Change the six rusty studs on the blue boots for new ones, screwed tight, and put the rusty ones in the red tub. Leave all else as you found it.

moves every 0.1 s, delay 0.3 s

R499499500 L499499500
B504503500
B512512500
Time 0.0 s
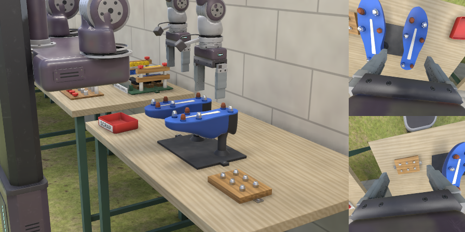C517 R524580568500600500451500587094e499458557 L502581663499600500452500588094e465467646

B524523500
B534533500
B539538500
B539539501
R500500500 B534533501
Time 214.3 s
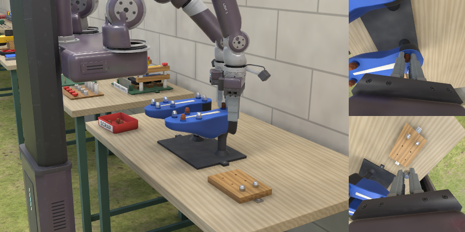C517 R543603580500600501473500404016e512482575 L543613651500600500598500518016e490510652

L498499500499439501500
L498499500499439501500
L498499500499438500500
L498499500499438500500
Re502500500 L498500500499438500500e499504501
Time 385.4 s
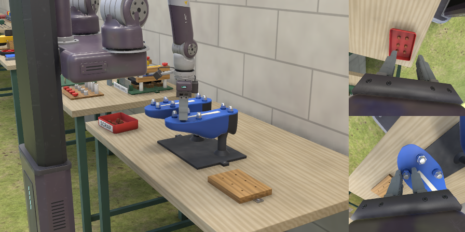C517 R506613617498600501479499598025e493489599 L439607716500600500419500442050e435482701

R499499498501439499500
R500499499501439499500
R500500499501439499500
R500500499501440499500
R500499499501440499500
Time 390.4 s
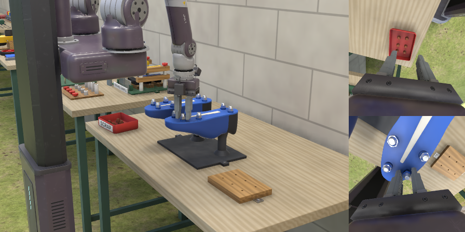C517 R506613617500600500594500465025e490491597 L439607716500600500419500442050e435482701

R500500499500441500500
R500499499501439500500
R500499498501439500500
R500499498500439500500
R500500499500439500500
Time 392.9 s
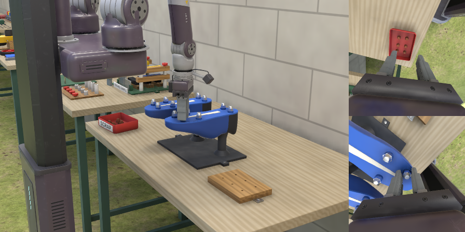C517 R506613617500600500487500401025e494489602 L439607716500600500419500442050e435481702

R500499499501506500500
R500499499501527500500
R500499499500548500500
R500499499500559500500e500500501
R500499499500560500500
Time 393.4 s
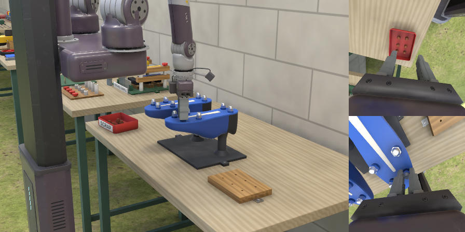C517 R506613617500600500514500401016e494488602 L439607716500600500419500442050e435481702

R500499499499561500500e499500501
R500499499499561500500
R500499499500561500500
R500499499500561500500e500500501
R500499499500561500500
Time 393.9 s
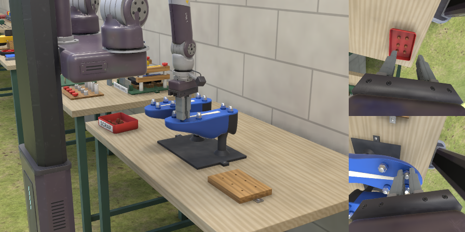C517 R506613617500600500426500433016e495488603 L439607716500600500419500442050e435482701

R500499499500561500500e498501499 Le500500501
R500499499500561500500
R500499499500561500500e498500499 Le500500502
R500499499500561500500
R500499499500561500500e499500500 Le500500502
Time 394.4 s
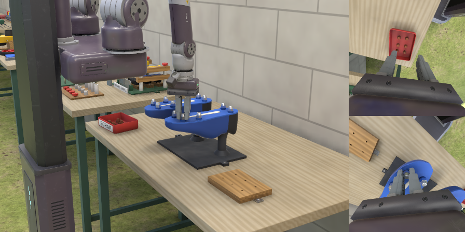C517 R506613617500600500407500536016e495488603 L439607716500600500419500442050e435482701

R500499499500561500500
R500499499500561500500e499500499 Le500500502
R500499499500561500500
R500499499500561500500e499500499 Le500500501
R500499499500561500500
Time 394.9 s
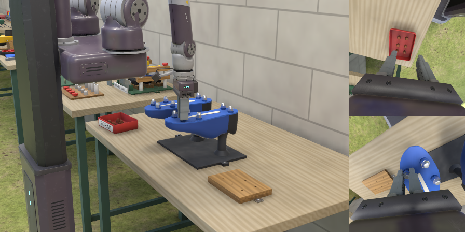C517 R506613617500600500489500599016e495488603 L439607716500600500419500442050e435481702

R500499499500561500500
R500499499500561500500
R500499499500561500500
R500499499500560500500
R500499499500555500500
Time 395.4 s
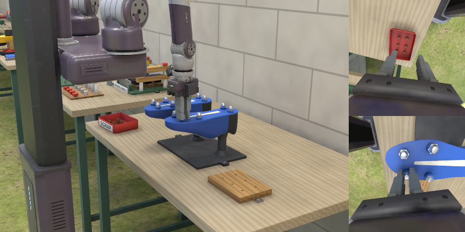C517 R506614617500600500583500556016e495488603 L439607716500600500419500442050e435481702

R500499499500534500500
R500499499500513500500
hold
hold
R500499499500500500510
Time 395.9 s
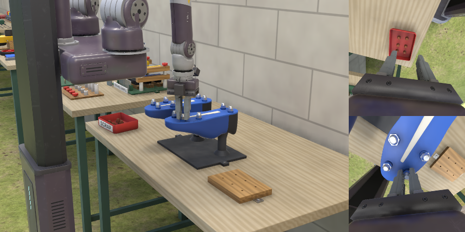C517 R506614617500600500594500465016e497487606 L439607716500600500419500442050e435481702

R500499499500500500509
R499499499
hold
R499499499500494501500
R499500499501473501500
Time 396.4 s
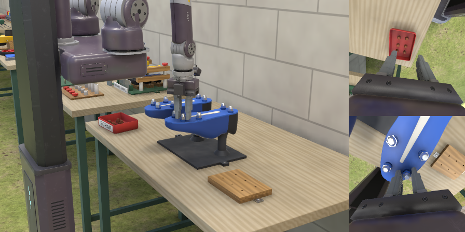C517 R506613617500600500593500464025e497487606 L439607716500600500419500442050e435481702

R499500499502452501500
R500499498502442501500e491504485 Le500500501
R500499499502439500500
R499499499501439500500e497502496
R500499499501439499500
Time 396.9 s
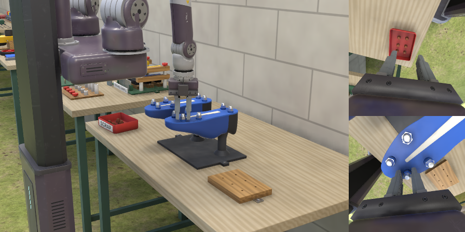C517 R506613617499600501600501509025e496488604 L439607716500600500419500442050e435481702

R500500499501439499500e501500500
R500500499501439499500e502500502
R500499499501439499500
R500499499502440500500e500500499
R499499499501440500500e500500499
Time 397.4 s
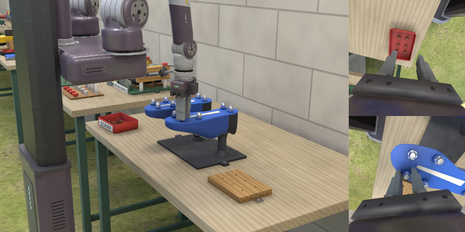C517 R506613617498600501538500593025e494489601 L439607716500600500419500442050e436481703

R499500498501439499500e500500500
R500500499501439499500e500500500
R500500499501439499500
R500499499501439499500e501499500
R499499498502439499500 Le500500498
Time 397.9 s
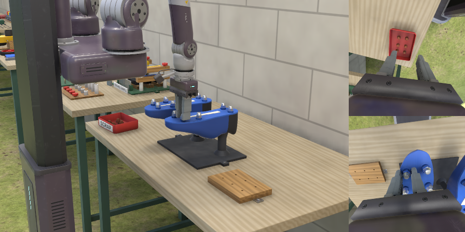C517 R506613617498600501436498576025e494489601 L439607716500600500419500442050e436481703

R500499498502439499500e501499501
R500500499501440499500 Le500501498
R500499499501440499500e502499503
R499500499501439499500e502500502
R500499499501439499500
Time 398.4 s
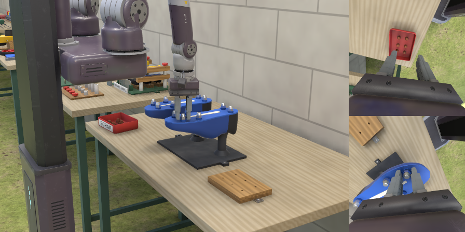C517 R506613617498600502402499478025e494489600 L439607716500600500419500442050e436481703

R500501498501439499500e501501502 Le500501499
R500499498500439499500
R499499498499445498475
R500499499500466498500
hold
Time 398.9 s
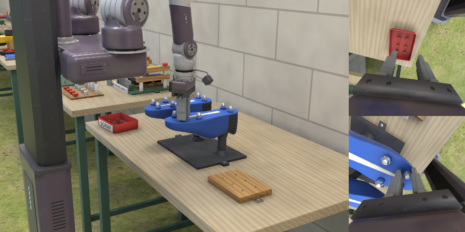C517 R506613617498600501474500403025e494489601 L439607716500600500419500442050e436481703

hold
R500499500500506500500
R500499500500527499500
R500499499499548498500
R500499499499559498500
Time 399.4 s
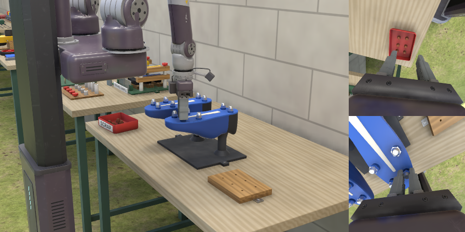C517 R506613617500600500513500401016e494489602 L439607716500600500419500442050e436481703

R500499499500561498500e497500500
R500499499501561499500
R500499499501561499500e500500501 Le500500499
R500499499501561499500
R500499499501561499500
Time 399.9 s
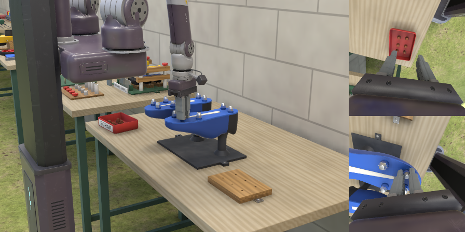C517 R506613617502600498433500426016e493489602 L439607716500600500419500442050e436481703

R500499499501561498500
R500499499501561498500
R500499499501561498500
R500499499501561499500
R500499499501561499500
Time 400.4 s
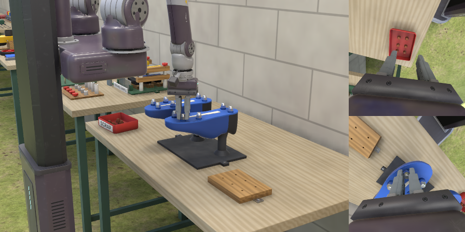C517 R506613617501600498403502526016e493489602 L439607716500600500419500442050e436481703

R499499499501561498500
R499499499501561498500
R499499499501560498500
R499499499501560499500
R499499499501560499500
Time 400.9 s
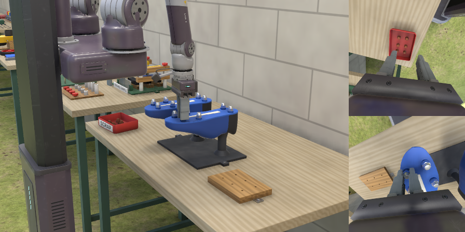C517 R506613617501600498479502598016e491490600 L439607716500600500419500442050e436481703

R499499499501561499500
R499499500501561498500
R499499500501561498500
R499499500502560499500
R499499500502561500500
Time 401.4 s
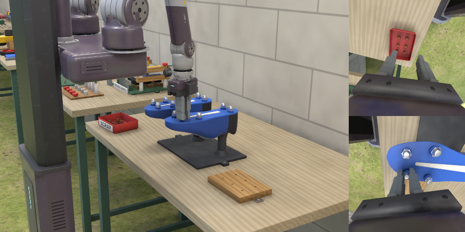C517 R506613617501600498577501564016e490490599 L439607716500600500419500442050e436481703

R500499500502555500500
R500499500502534500500
R500499500501513500500
hold
hold
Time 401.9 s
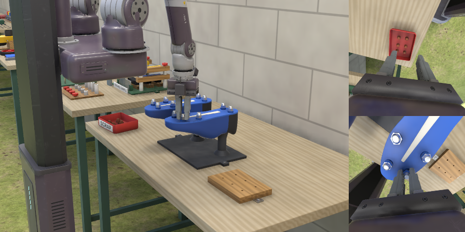C517 R506614617500600499595500468016e490491598 L439607716500600500419500442050e436481703

R500499500501500500510
R500499500501500500509
R499499499
R499499498500499500500
R499500498500494500500
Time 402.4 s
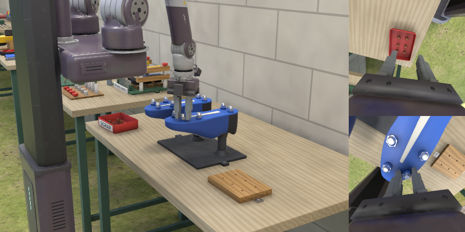C517 R506613617500600500593500463025e490490598 L439607716500600500419500442050e436481703

R500500499500473500500
R500499499500452500500
R500499499500441500500
R500500499500440500500
R499500499500439500500
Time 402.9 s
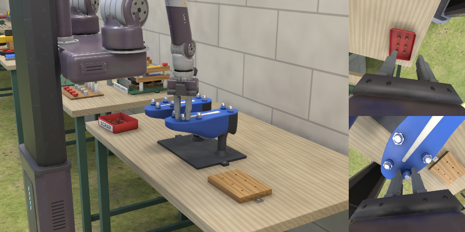C517 R506613617500600500599500488025e490490598 L439607716500600500419500442050e436481703

R499499499500439500500
R500499498500439501500
R500500498500440501500
R500500499501440500500
R499500499501439500500
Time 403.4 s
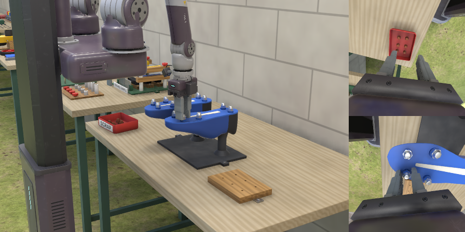C517 R506613617500600500557500582025e491490599 L439607716500600500419500442050e436481703

R500499499500439500500
R500499499500439500500
R500499499500440500500
R500500498500439500500
R499500498500439500500
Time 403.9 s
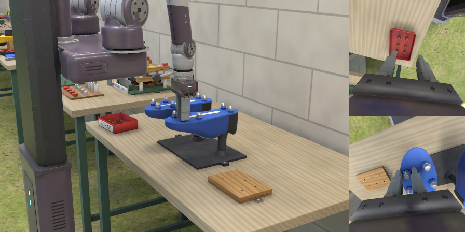C517 R506613617500600500454500589025e492489600 L439607716500600500419500442050e436481703

R500499499500439500500
R500499499500440500500e507497508 Le500500499
R500500499500439500500
R500500499500439500500
R499500499500440500500e499500499
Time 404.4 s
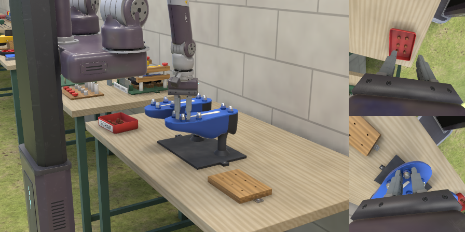C517 R506613617500600500401500489025e494488602 L439607716500600500419500442050e435481703

R500499499501440500500
R500499499501439500500
R500499499500439500500
R499500498500445500475e500501500
R500499499500466500500
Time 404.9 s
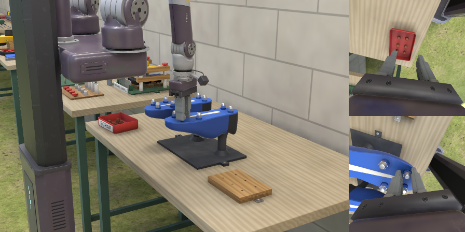C517 R506613617500600500454500411025e495488603 L439607716500600500419500442050e435481702

R500499499
hold
R500499499500506500500
R500499499500527500500
R500499499500549500500e500500499
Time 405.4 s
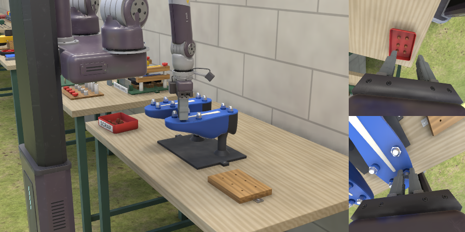C517 R506613617500600500515500401016e495488604 L439607716500600500419500442050e435481702

R500499499500560500500 Le499499502
R500499499500562500500e499500499
R500499499500562500500
R500499499500562500500e498500498 Le500500500
R500499499500562500500
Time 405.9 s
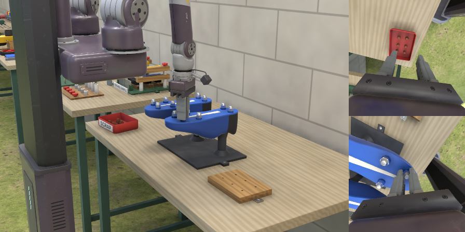C517 R506613617500600500449500414016e495488604 L439607716500600500419500442050e435481702

R500499499500562500500
R500499499499562500500
R500499499499562500500
R500499499500562500500
R500499499500562500500
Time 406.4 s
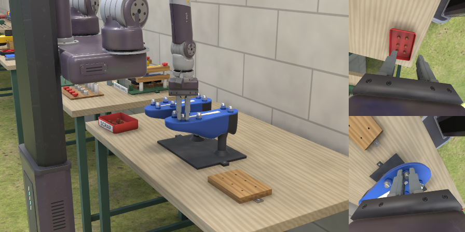C517 R506614617500600500402500519016e497488605 L439607716500600500419500442050e435481702

R500499499500563500500
R499499499500562500500
R499499499500562500500
R499499499500558500500
R499499499500544500500e500499500
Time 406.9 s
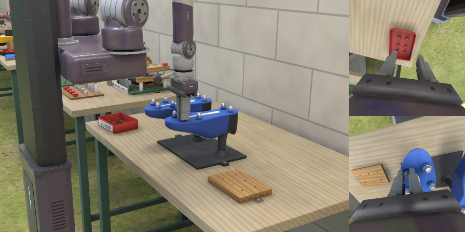C517 R506614617500600500464500593016e500487608 L439607716500600500419500442050e435481702

R499499499500530500500e501499501
R499499499500523500500e501499502
R499499499500522500500e501499502
R499498499500521500500e501499501
R499498499500521500500e501499501
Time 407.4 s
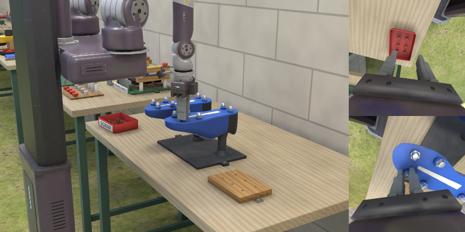C517 R506614617500600500543500590016e501487610 L439607716500600500419500442050e435481702

R499499499500500500500
hold
hold
hold
hold
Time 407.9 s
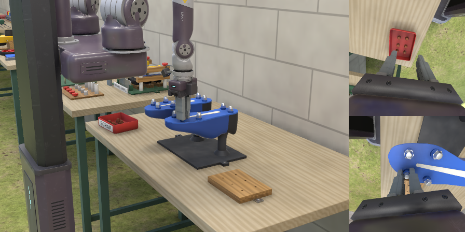C517 R506614617500600500559500580016e501486610 L439607716500600500419500442050e435481703

R500499499500500500511
hold
hold
R499496498
R499488498
R500476498501500500500
